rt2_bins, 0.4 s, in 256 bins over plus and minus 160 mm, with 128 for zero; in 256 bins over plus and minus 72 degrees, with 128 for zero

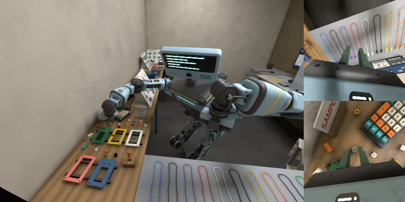R 679 -274 31, -3 -46 -89, -100 6 1, 26. L 433 383 252, -1 0 -100, -34 94 0, 26. Base. Camera 862 610 645, -47 -75 -46, -84 54 -1

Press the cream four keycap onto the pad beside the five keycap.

0 128 123 116 128 128 127 195 128 128 128 128 128 128 195 128 128 128
